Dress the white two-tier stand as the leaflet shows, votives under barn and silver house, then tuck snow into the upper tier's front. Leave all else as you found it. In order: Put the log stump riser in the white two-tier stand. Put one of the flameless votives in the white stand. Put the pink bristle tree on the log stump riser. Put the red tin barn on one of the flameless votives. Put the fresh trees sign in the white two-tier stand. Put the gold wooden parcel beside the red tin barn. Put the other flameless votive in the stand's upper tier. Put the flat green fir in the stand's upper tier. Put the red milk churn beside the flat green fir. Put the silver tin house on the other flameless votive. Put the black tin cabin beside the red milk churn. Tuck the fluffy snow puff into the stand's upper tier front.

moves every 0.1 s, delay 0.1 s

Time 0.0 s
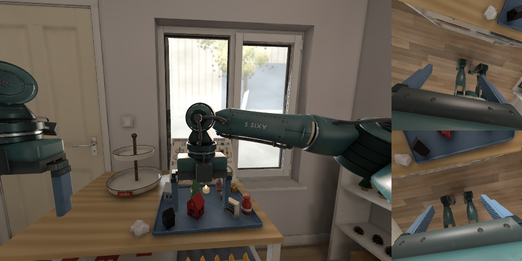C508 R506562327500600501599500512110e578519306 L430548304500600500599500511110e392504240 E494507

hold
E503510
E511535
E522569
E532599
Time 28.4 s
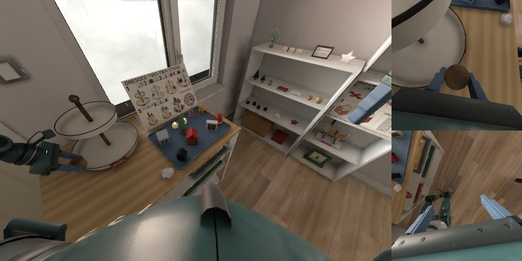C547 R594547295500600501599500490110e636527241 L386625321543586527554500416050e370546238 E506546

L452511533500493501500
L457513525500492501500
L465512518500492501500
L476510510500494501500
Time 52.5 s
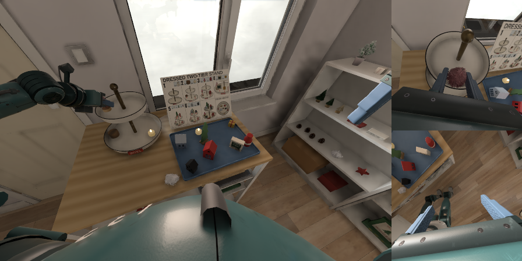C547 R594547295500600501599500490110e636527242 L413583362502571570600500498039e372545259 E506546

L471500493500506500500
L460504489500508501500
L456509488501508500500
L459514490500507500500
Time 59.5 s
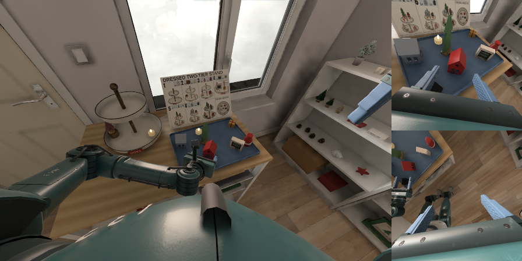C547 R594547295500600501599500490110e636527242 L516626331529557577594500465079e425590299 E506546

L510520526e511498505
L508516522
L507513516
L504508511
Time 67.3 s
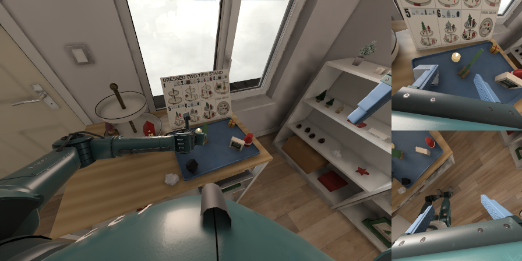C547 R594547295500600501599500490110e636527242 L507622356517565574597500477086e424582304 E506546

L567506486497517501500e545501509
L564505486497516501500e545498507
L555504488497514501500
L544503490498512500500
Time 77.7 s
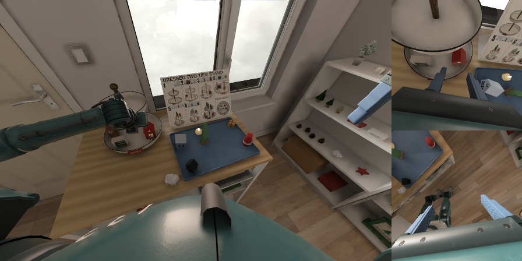C547 R594547295500600501599500490110e636527242 L444604354488579559598500520048e385562283 E506546

L506497501499502500500
hold
L500500500
hold
L500500500
hold
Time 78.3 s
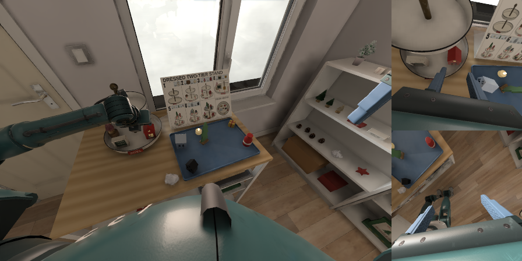C547 R594547295500600501599500490110e636527242 L447603354489580559598501517048e387562285 E506546

B501499496
B503495485
B507490469
B510485453
B512482441
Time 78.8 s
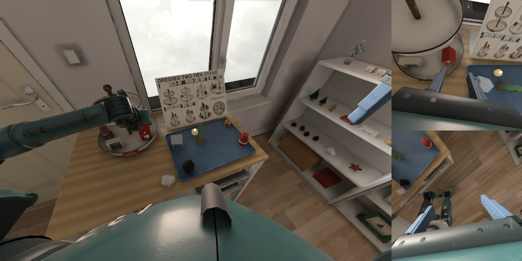C547 R594547295501600501599500490110e637527242 L447603355489580559598500517048e387562285 E506546

B513479433
B514478430
B514479432
B513481437
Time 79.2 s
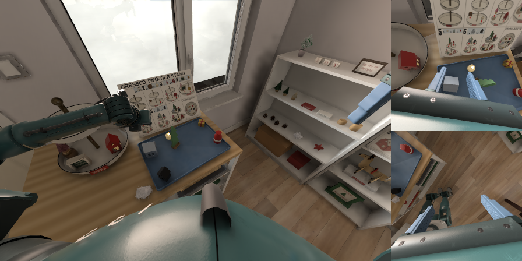C547 R594547295500600501599500490110e636527242 L447603355489580559598500517048e387562285 E506546

B511484447
B508487460
B505492476
B502497491
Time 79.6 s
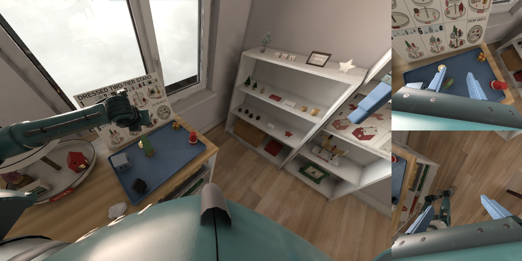C547 R594547295500600501599500490110e636527241 L446603355489580559598501517048e387562285 E506546

hold
hold
hold
hold
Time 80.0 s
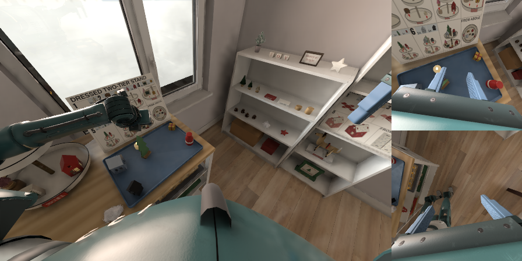C547 R594547295500600501599500490110e636527242 L447603355489580559598500517048e387562285 E506546

hold
hold
L503503504500501500500
L507508510499502499500
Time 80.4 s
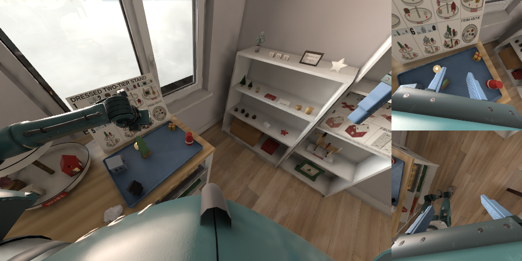C547 R594547295500600501599500490110e636527242 L447603355489580559598500517048e387562285 E506546

L512516520498504499500
L517522529497506500500
L522528536496508500500
L525531540496509499500
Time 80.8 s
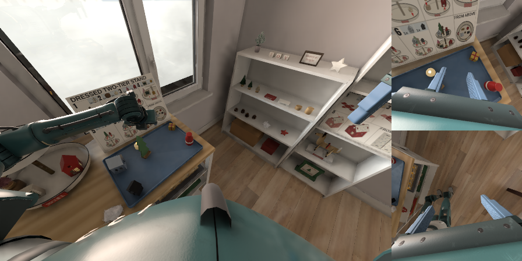C547 R594547295500600501599500490110e636527242 L452609363493582557599500512048e392565290 E506546

L525531540496509499500
L523528537497508500500
L519523531498507500500e529506518
L515518524498506500500e524503514
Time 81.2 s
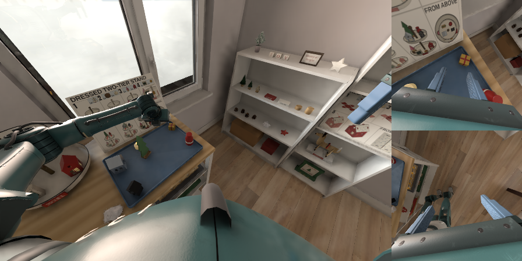C547 R594547295500600501599500490110e636527242 L462622379500585552600500499048e406571300 E506546

L510512516499504500500e517502509
L506508509
L502503505500501500500
hold
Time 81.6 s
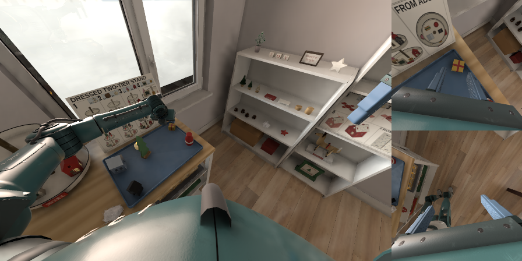C547 R594547295500600501599500490110e636527242 L467628387503586550600500493048e414573304 E506546

hold
hold
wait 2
L499500499
hold
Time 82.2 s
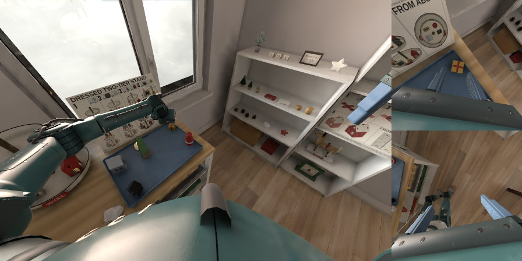C547 R594547295500600501599500490110e636527242 L467628387504586550600500492048e414573304 E506546

hold
hold
L501507502
L503515505
L504524510
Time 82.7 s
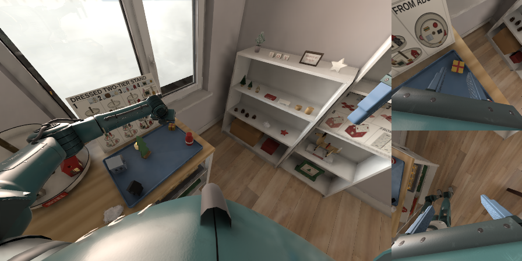C547 R594547295500600501599500490110e636527242 L467629388504586550600500493048e414573304 E506546

L504529514
L502527513
L501522511
L501514508
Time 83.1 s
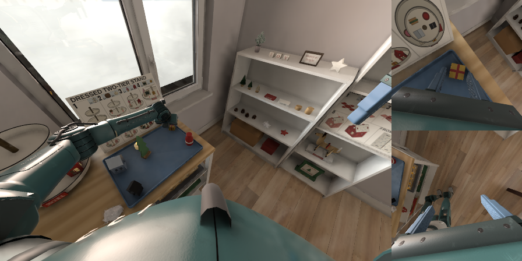C547 R594547295500600501599500490110e636527241 L468640392504587550600500493048e422577306 E506546

L501508505500500500477
L500504502
hold
L500500500
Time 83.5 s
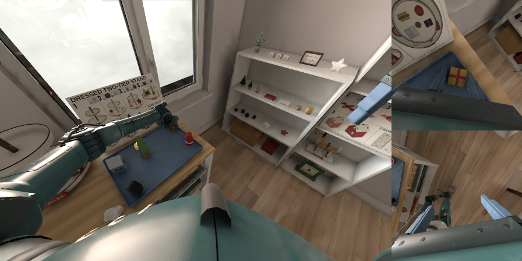C547 R594547295500600501599500490110e636527242 L468645395504587550600500493040e426579306 E506546

hold
hold
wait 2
L500492500
L500484500
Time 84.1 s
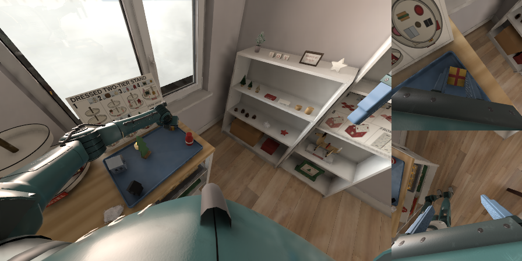C547 R594547295500600501599500490110e636527242 L468644395504587550600500493035e426579306 E506546

L499479500
L497477498
L490476490500499500500e478488497
L480476481500497500500
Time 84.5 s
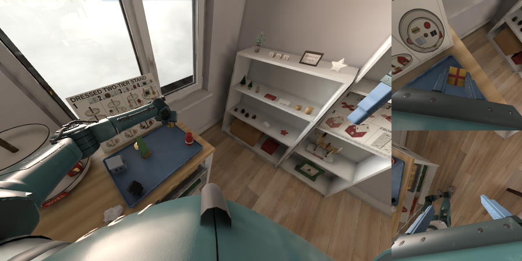C547 R594547295500600501599500490110e636527241 L467635394504587550600500493035e422576307 E506546

L470475472500496500500
L463475465499496500500
L458476460499496500500
L456478458499496500500
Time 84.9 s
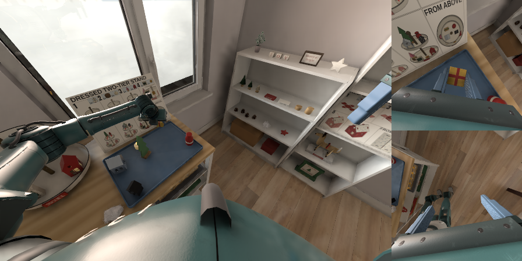C547 R594547295500600501599500490110e636527242 L454624381501587550600500498035e405571300 E506546

L454481457500497500500
L453485456500498500500
L452488455
L452490455
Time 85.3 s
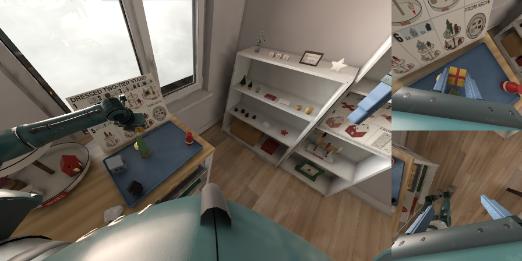C547 R594547295500600501599500490110e636527242 L434617363499586551600500502035e386564283 E506546

L452492456
L451495456
L451497455
L451499454499498500500
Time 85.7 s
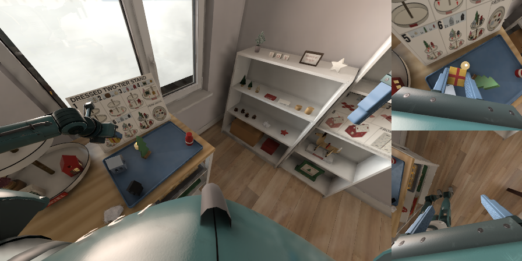C547 R594547295500600501599500490110e636527242 L413614344499586550600500502035e373550259 E506546

L452502454499494500500e497463448
L453506454500490500500
L454510454500485500500
L455515452499479500500
